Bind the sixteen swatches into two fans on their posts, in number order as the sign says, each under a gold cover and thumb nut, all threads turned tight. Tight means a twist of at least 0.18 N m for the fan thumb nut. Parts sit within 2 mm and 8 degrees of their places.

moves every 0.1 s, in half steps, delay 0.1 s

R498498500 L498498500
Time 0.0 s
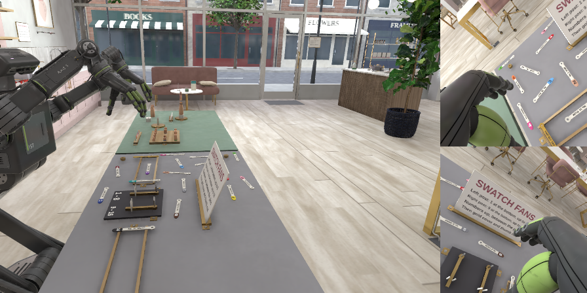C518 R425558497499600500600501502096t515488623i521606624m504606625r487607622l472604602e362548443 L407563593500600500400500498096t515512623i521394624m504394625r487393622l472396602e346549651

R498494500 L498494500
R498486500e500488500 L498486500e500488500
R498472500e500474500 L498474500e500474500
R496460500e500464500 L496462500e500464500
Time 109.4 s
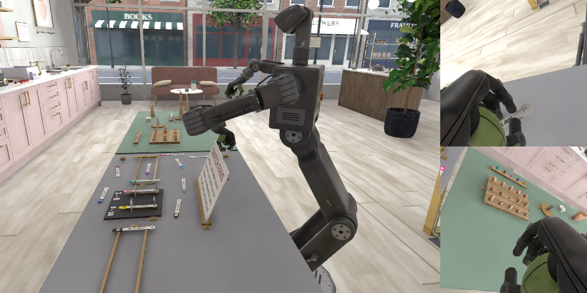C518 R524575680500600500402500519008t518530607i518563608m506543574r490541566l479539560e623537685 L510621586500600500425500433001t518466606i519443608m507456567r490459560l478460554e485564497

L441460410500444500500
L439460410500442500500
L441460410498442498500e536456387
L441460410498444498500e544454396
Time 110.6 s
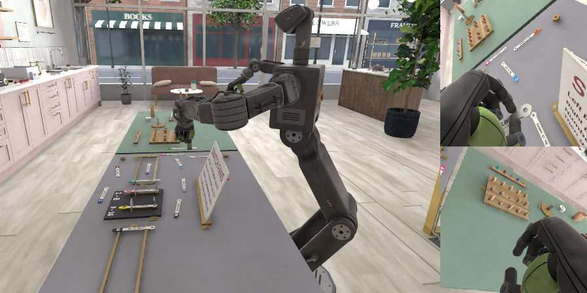C518 R524576680500600500402500519008t518530607i518563608m506543574r490541566l479539560e623537685 L471602528500600501514501401001t518466606i519443608m507456567r490459560l478460554e514543442

L442498402
L442502404
L443510406
L449524412498500498500
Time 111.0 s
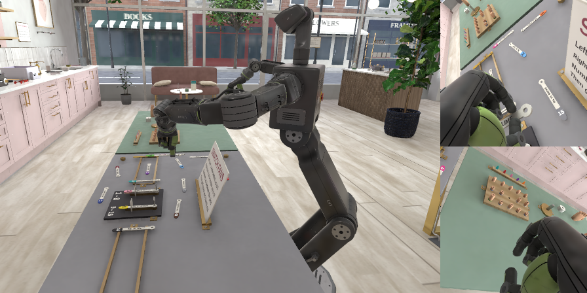C518 R524575680500600500402500519008t518530607i518563608m506543574r490541566l479539560e623537685 L458603507501600501514501401001t518466606i519443608m507456567r490459560l478460554e518541439

L451538416500500494500
L455556420500500492500
L459564422500500492500
L467562431500500494500e467522525
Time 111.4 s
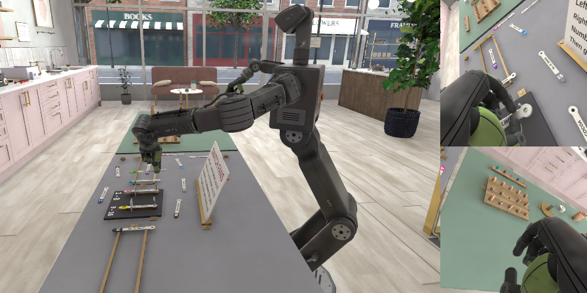C518 R524575680500600500402500519008t518530607i518563608m506543574r490541566l479539560e623537685 L448614490506600501514501401001t518466606i519443608m507456567r490459560l478460554e514546443

L472554441500500494500
L478538457500500494500
L487524473500500492500
L494510488
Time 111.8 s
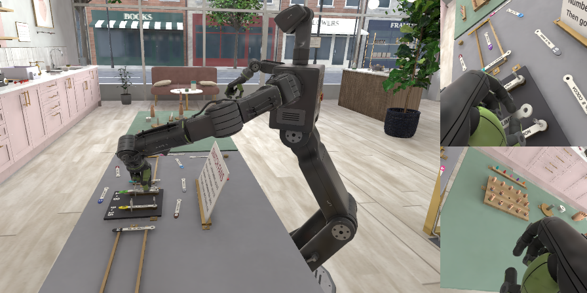C518 R524575680500600500402500519008t518530607i518563608m506543574r490541566l479539560e623537685 L443623480512599503514501401001t518466606i519443608m507456567r490459560l478460554e507550448

hold
hold
hold
hold
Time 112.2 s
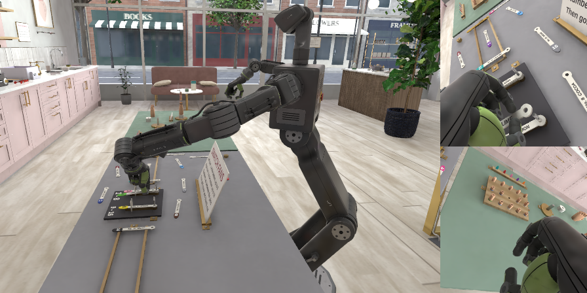C518 R524575680500600500402500519008t518530607i518563608m506543574r490541566l479539560e623537685 L443624480512599502514500401001t518466606i519443608m507456567r490459560l478460554e507551449

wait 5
L504502502
L504508502
L504516502500498500500
L504518502
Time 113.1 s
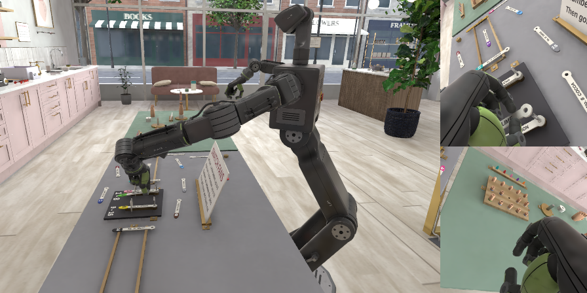C518 R524575680500600500402500519008t518530607i518563608m506543574r490541566l479539560e623537685 L444625480512599502514500401001t518466606i519443608m507456567r490459560l478460554e507551449

L504518500500498500500
L502518500498498502500
L502518500498500506500
L502516500498500510500
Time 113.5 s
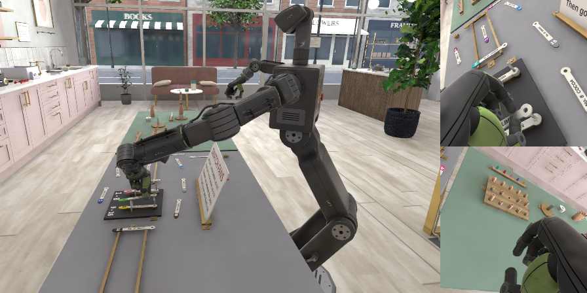C518 R524575680500600500402500519008t518530607i518563608m506543574r490541566l479539560e623537685 L444630480511599502516500401001t518466606i519443608m507456567r490459560l478460554e507553449

L502518500497500514500
L504522500499500516500
L504522500500500512500
L502522500
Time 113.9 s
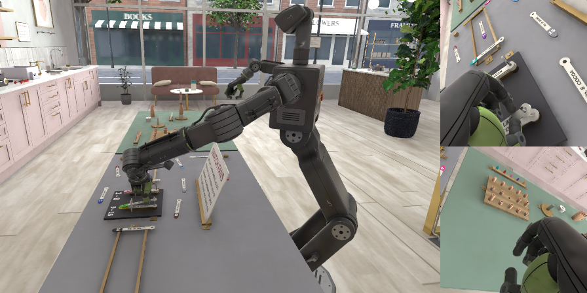C518 R524575680500600500402500519008t518530607i518563608m506543574r490541566l479539560e623537685 L444635480502600500516500401001t518466606i519443608m507456567r490459560l478460554e509553447

L502516502500500502500
L502508500t501498500
L502502500t500499500i500501500
Lt500501500i500499500
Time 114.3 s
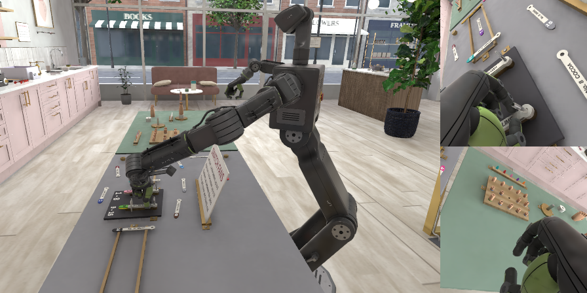C518 R524575680500600500402500519008t518530607i518563608m506543574r490541566l479539560e623537685 L444638480500600500516500401001t518466607i519443608m507456567r490459560l478460554e509555448

Lt500503500i500496500
Lt500505500i500495500
Lt500503500i499494500m500500502r500500502l500500502
Lt500501500m500500505r500501504l501501503
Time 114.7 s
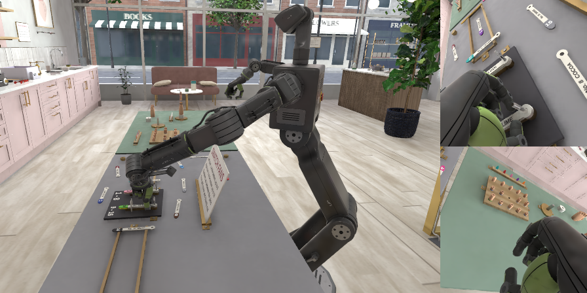C518 R524575680500600500402500519008t518530607i518563608m506543574r490541566l479539560e623537685 L444638480500600500516500401008t518470607i519438608m507456568r490459560l478460555e509555448

Li499498500m500500505r500501505
Lm500500504r500501503l501501502
Lr500500502l500500502
hold
Lm499500501r500500501
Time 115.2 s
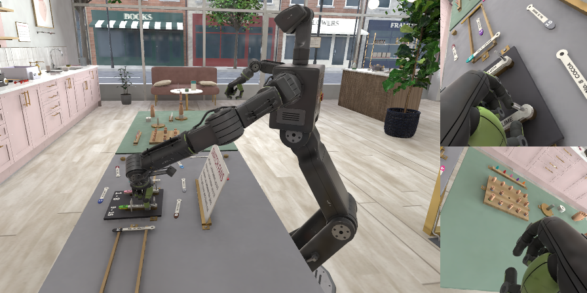C518 R524575680500600500402500519008t518530607i518563608m506543574r490541566l479539560e623537685 L444638480500600500516500401008t518470607i518436608m506457574r490460566l479461559e509555448

Lr500500501l500500501
L502496500m500500501
L502490500
L502480500
L502464500
L502450502
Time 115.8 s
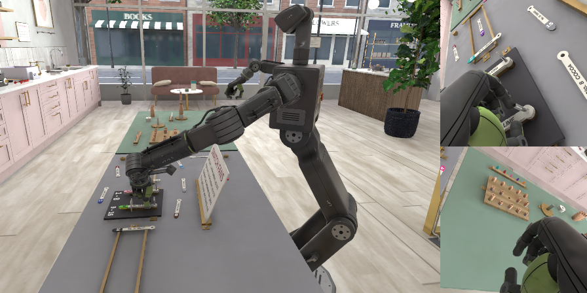C518 R524575680500600500402500519008t518530607i518563608m506543574r490541566l479539560e623537685 L444636480500600500516500401008t518470607i518436608m506457574r490460566l478461560e510553447

L500444510
L499446522
L496458544
L491474568e484494511
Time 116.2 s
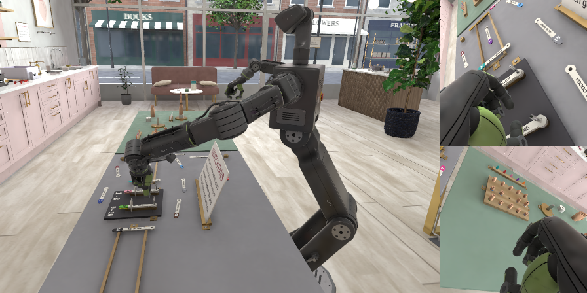C518 R524575680500600500402500519008t518530607i518563608m506543574r490541566l479539560e623537685 L443625483500600500516500401008t518470607i518436608m506457574r490460566l478461560e511549445

L489492590500502500500e469502525
L486502604
L488508610
L488510610
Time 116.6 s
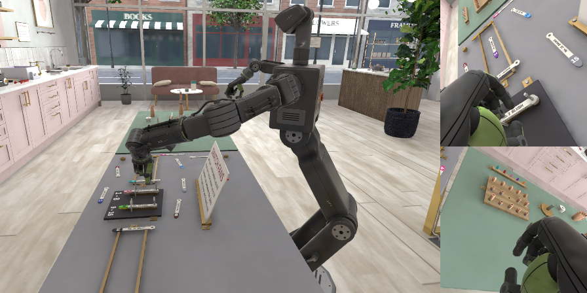C518 R524575680500600500402500519008t518530607i518563608m506543574r490541566l479539560e623537685 L440624503500600500515500401008t518470607i518436608m506457574r490460566l478461560e504551452

L486514608500502502500
L486516604
L488518596
L491516582e464510555
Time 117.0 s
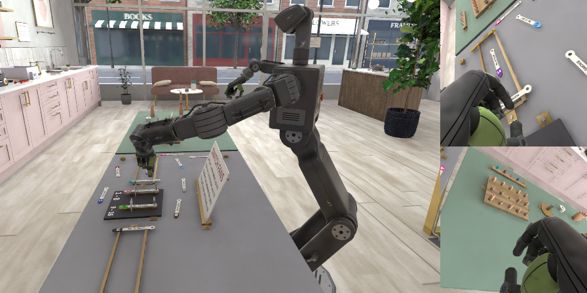C518 R524575680500600500402500519008t518530607i518563608m506543574r490541566l479539560e623537685 L437627526500600500514500401008t518470607i518436608m506457574r490460566l478461560e495556463

L494512556e474506541
L497508534502502500500
L499504514
L502500502500500500500
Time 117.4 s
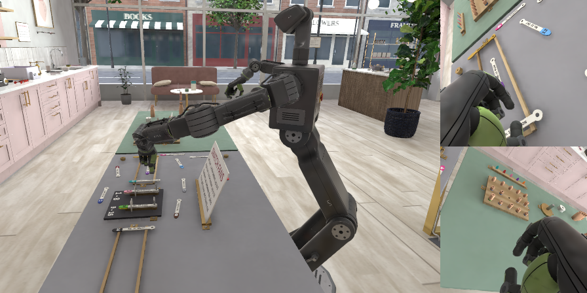C518 R524576680500600500402500519008t518530607i518563608m506543574r490541566l479539560e623537685 L436630538500600500513500401008t518470607i518436608m506457574r490460566l478461560e492557470

hold
hold
hold
hold
L500506498
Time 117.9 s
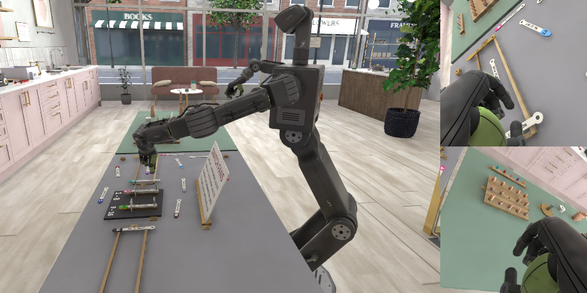C518 R524575680500600500402500519008t518530607i518563608m506543574r490541566l479539560e623537685 L436630538500600500513500401008t518470607i518436608m506457574r490460566l478461560e492557470

L500516498
L500530498
L500536498
L500536498
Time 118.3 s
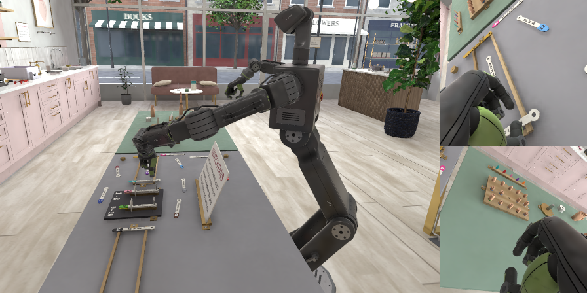C518 R524576680500600500402500519008t518530607i518563608m506543574r490541566l479539560e623537685 L435636537501600500513500401008t518470607i518436608m506457574r490460566l478461560e492560472

L500528498
L502518498
L502508498
L502502500
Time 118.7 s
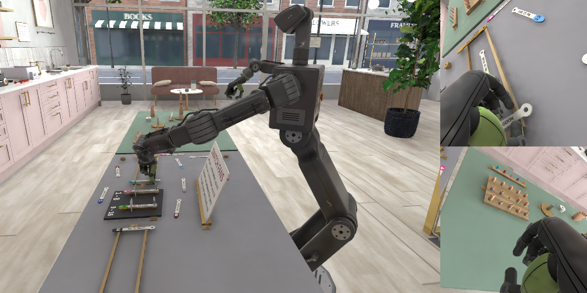C518 R524576680500600500402500519008t518530607i518563608m506543574r490541566l479539560e623537685 L435641537500600500514500401008t518470607i518436608m506457574r490460566l478461560e492563473

hold
hold
Lt500495500i501505500
L502498498
Li500505500
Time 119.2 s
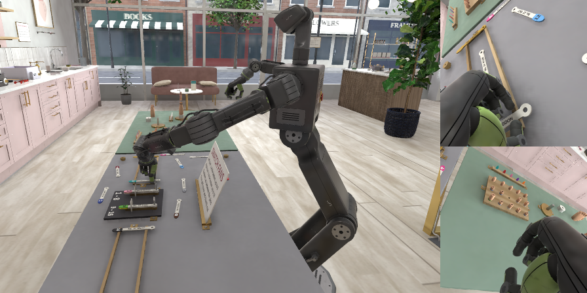C518 R524576680500600500402500519008t518530607i518563608m506543574r490541566l479539560e623537685 L435641537500600500513500401003t518466607i519440608m506457574r490460566l478461560e492563473

Li500505500
Li500505500
Lt500502499i500501499
Lt500499498i500502498m500500498r500500498l501500498
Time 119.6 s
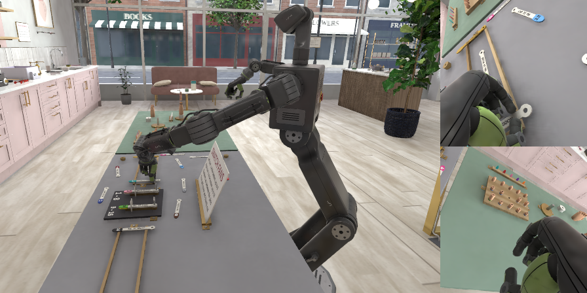C518 R524576680500600500402500519008t518530607i518563608m506543574r490541566l479539560e623537685 L435641537500600500513500401001t518466607i518443608m506457574r490460566l478461560e492563473

Lt500498498m500500497r500500497
Lt500497499i500503499m500500497r500500497l501500497
Lm500500497r500500497
Li501504499m500500497r500500497l500500498
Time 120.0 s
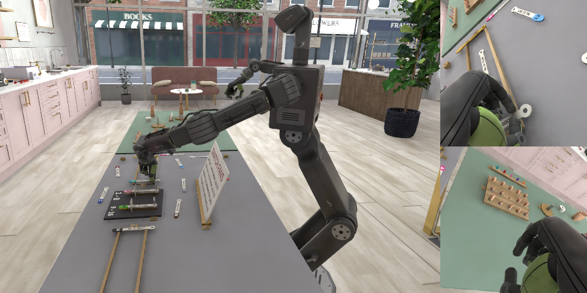C518 R524575680500600500402500519008t518530607i518563608m506543574r490541566l479539560e623537685 L435641537500600500514500401001t518466606i518443608m507457571r490460563l479461557e492563473

Lm500500497l500499498
hold
Lm500499498r500499498l500499499
L502496498
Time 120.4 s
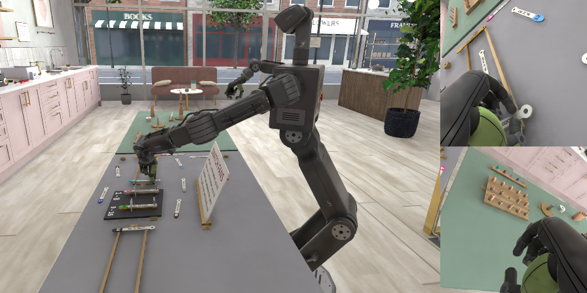C518 R524576680500600500402500519008t518530607i518563608m506543574r490541566l479539560e623537685 L435641537500600500514500401001t518466607i519444608m507456568r490460560l479460555e492563473

L502490498
L500482498
L500468496i500503498r500499500
L502454490
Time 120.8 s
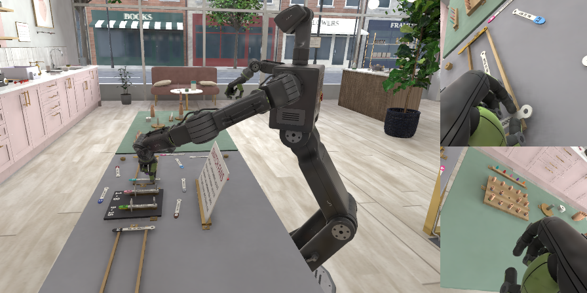C518 R524576680500600500402500519008t518530607i518563608m506543574r490541566l479539560e623537685 L435638537500600500513500401002t518466607i519444608m507455567r490459559l478460554e492561472

L505442480
L507434464e513464460
L508434446500498500500e520460453
L511442428e528464447
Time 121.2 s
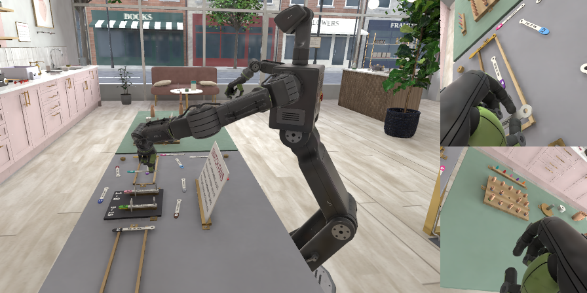C518 R524575680500600500402500519008t518530607i518563608m506543574r490541566l479539560e623537685 L436625530500600500514500401002t518466607i518444608m507455567r490459559l478460554e495554463

L515458415e534474447
L517474407e538482449
L516486403502500498500e538486455
L516496401502498494500
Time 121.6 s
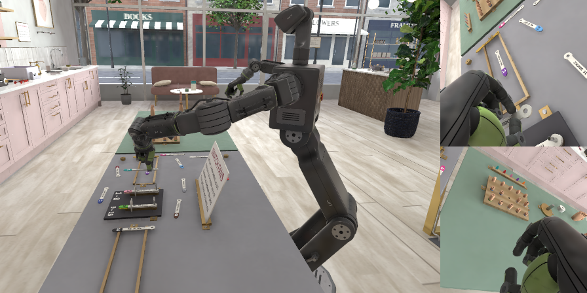C518 R524576680500600500402500519008t518530607i518563608m506543574r490541566l479539560e623537685 L439618511500600500515500401002t518466607i518444608m507455567r490459559l478460554e503549452

L514500396500498492500
L516504399500500492500
L515510409500500492500
L513516422500500492500
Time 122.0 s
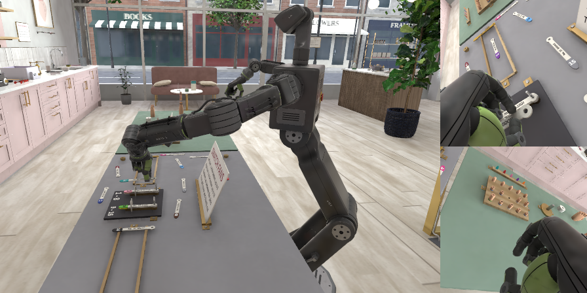C518 R524575680500600500402500519008t518530607i518563608m506543574r490541566l479539560e623537685 L442620489506600501515500401002t518466607i518444608m507455567r490459559l478460554e509548447

L510518442500500492500
L507518464502500492500
L505512484500500494500
L502504496
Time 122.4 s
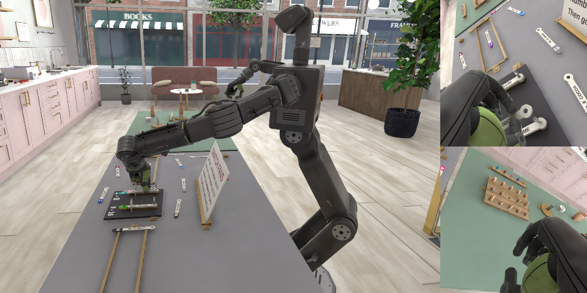C518 R524575680500600500402500519008t518530607i518563608m506543574r490541566l479539560e623537685 L444624480512599502516501401002t518466607i518444608m507455567r490459559l478460554e508550448

L502498498
hold
hold
hold
L500502500
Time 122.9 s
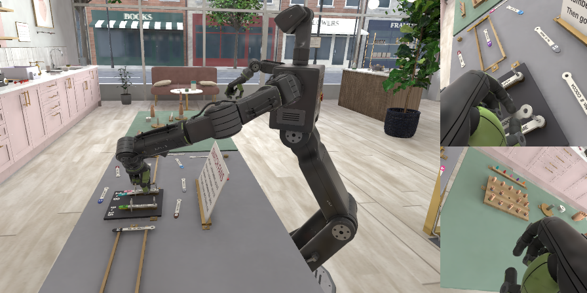C518 R524575680500600500402500519008t518530607i518563608m506543574r490541566l479539560e623537685 L444624480512599502516500401002t518466607i518444608m507455567r490459559l478460554e508550448

L500508500
L502516500
L502520500
L502520500
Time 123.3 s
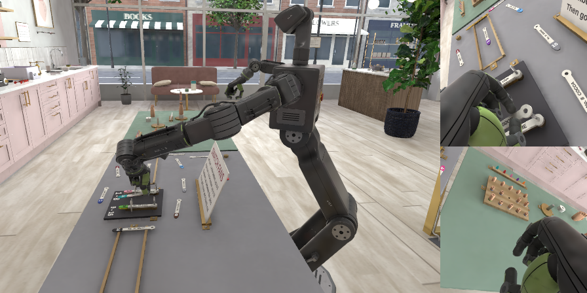C518 R524575680500600500402500519008t518530607i518563608m506543574r490541566l479539560e623537685 L444627480512599502516500401002t518466607i518444608m507455567r490459559l478460554e507552449

L500518502
L502516500500498504500
L504516500500498508500
L504516500497500514500
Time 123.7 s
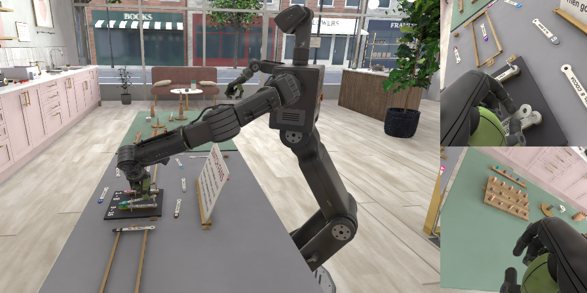C518 R524575680500600500402500519008t518530607i518563608m506543574r490541566l479539560e623537685 L444631480509600502516500401002t518466607i518444608m507455567r490459559l478460554e508553449

L502518500497500516500
L502520500498500512500
L502520500500500506500
L502514500
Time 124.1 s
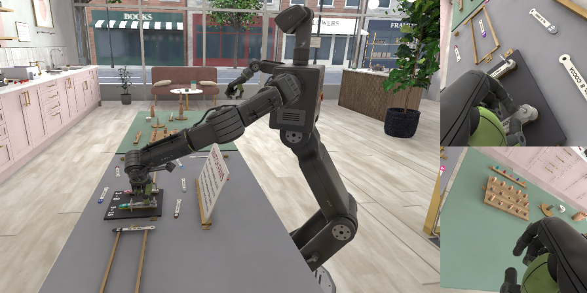C518 R524575680500600500402500519008t518530607i518563608m506543574r490541566l479539560e623537685 L444636480501600500516500401002t518466607i518444608m507455567r490459559l478460554e509554447

L502508500500500502500t500498499i501502499e498498502
Lt500499500i500501500e496494502
Lt500501500i500499500
Lt500504501i499497500
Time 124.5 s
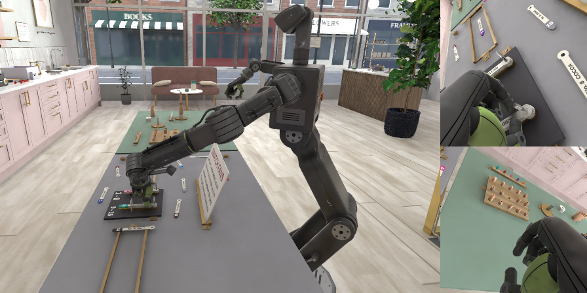C518 R524575680500600500402500519008t518530607i518563608m506543574r490541566l479539560e623537685 L443637480500600500516500401002t518467607i519444608m507455567r490459559l478460554e509553448

Lt500506501i499494500
Lt500502500i499494500m500501503r500500502l500500502
Lt500500499m500502504r500501505l501502503
Lm500500505
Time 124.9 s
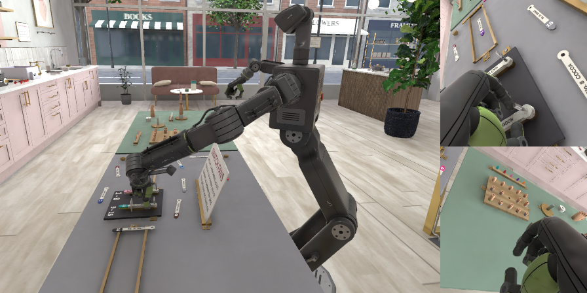C518 R524575680500600500402500519008t518530607i518563608m506543574r490541566l479539560e623537685 L443637480500600500516500401008t518470607i518437608m507457569r490459562l479460556e509554448

Lm500500504r500501503l500501502
Lr500500502l500500502
Lm500500502
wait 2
L502490500
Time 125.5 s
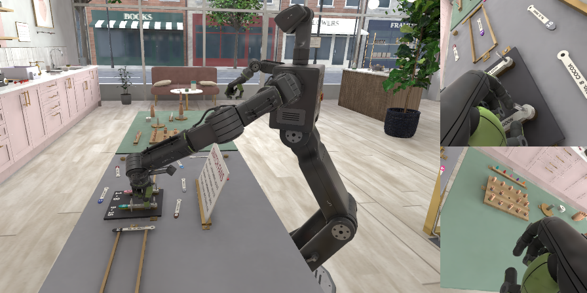C518 R524575680500600500402500519008t518530607i518563608m506543574r490541566l479539560e623537685 L444637480500600500516500401008t518470607i518436608m507457574r490460566l479461559e509554448

L502480500
L502464500
L502452500
L500444510500496500500l500500501
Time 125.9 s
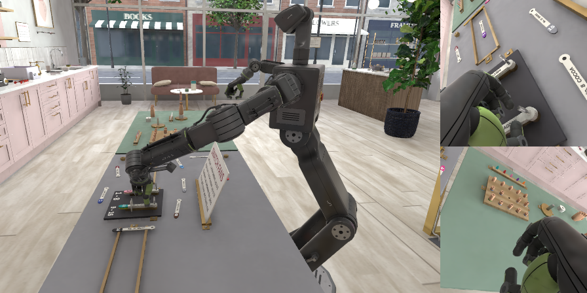C518 R524575680500600500402500519008t518530607i518563608m506543574r490541566l479539560e623537685 L444632480500600500516500401008t518470607i518436608m507457574r490460566l479461559e511551446

L499446522500490500500
L496452544500482500500
L494464564500474500500
L489476586500466500500
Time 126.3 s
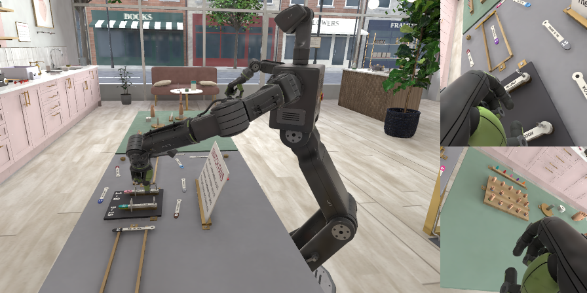C518 R524575680500600500402500519008t518530607i518563608m506543574r490541566l479539560e623537685 L443622487500600500526500403008t518470607i518436608m507457574r490460566l478461560e513547443

L488486598500460500500
L492490604500456500500
L494490600500456500500
L498490598502458500500e467496527
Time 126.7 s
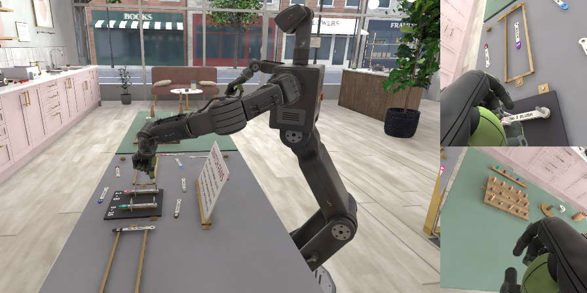C518 R524576680500600500402500519008t518530607i518563608m506543574r490541566l479539560e623537685 L440619508501600499553499415008t518470606i518436608m507457574r490460566l478461560e509547446

L502494598502460500500e465506533
L506496600500458500500e462524541
L508498602500454500500
L508498602500454502500
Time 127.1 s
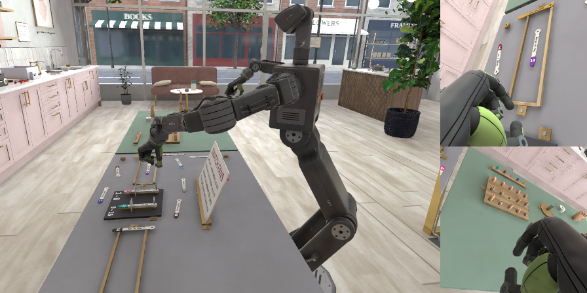C518 R524576680500600500402500519008t518530607i518563608m506543574r490541566l479539560e623537685 L441619529501600500575499434008t518470606i518436608m507457574r490460566l478461560e501551455

L508500604502454502500
L512506605502454502500
L516512601500454502500
L518518599500456500500e460538609
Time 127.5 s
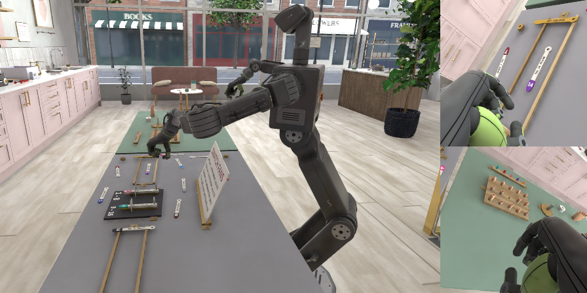C518 R524576680500600500402500519008t518530607i518563608m506543574r490541566l479539560e623537685 L443620552500600500593500462008t518470606i518436608m507457574r490460566l478461560e491560473

L520522599500456500500e468538619
L522524599500456500500e477538627
L524526599500456500500e489536634
L522526597500456500500e503534634
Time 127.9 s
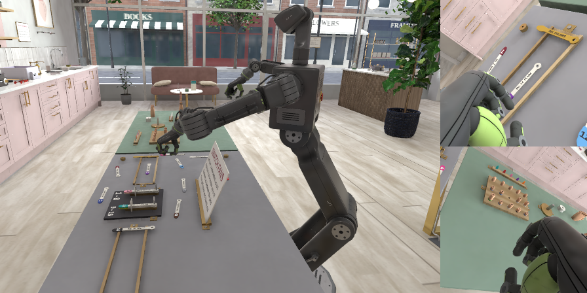C518 R524576680500600500402500519008t518530607i518563608m506543574r490541566l479539560e623537685 L447625574501600500600499494008t518470606i518436608m507457574r490460566l478461560e486567499

L522526599500456502500e515528641
L521524591500460502500e521512635
L519520579500466500500e528506621
L514512557500474500500e527502591
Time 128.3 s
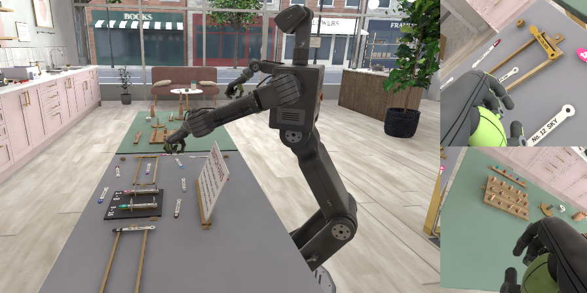C518 R524576681500600500402500519008t518530607i518563608m506543574r490541566l479539560e623537685 L451631594500600500597500525008t518470606i518436608m507457574r490460566l478461560e490571527

L511510536500482500500
L505502518
L502500504502498500500
L500498498
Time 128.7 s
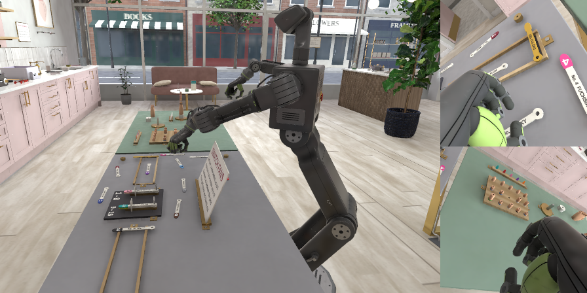C518 R524576681500600500402500519008t518530607i518563608m506543574r490541566l479539560e623537685 L453633602500600499593500536008t518470606i518436608m507457574r490460566l478461560e493571536

hold
hold
L500504498
L500512496
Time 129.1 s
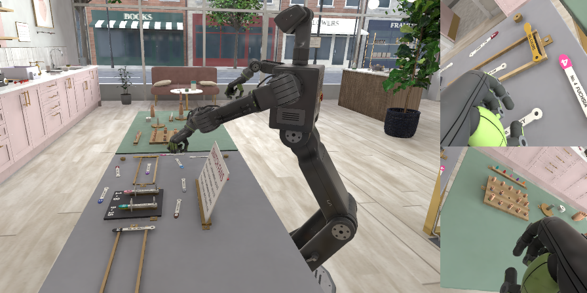C518 R524576680500600500402500519008t518530607i518563608m506543574r490541566l479539560e623537685 L453633602500600500593500536008t518470606i518436608m507457574r490460566l478461560e493572536

L498526494
L496536494
L498538496
L500530498
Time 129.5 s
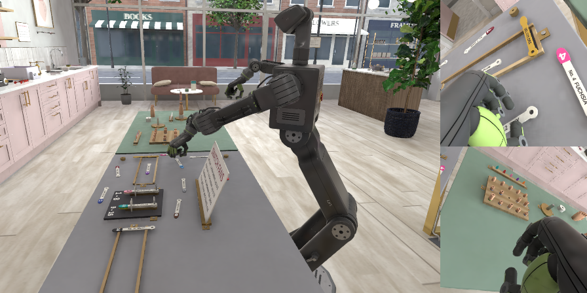C518 R524576680500600500402500519008t518530607i518563608m506543574r490541566l479539560e623537685 L452640601501600500593499536008t518470606i518436608m507457574r490460566l478461560e495575537

L500520498
L500512496
hold
hold
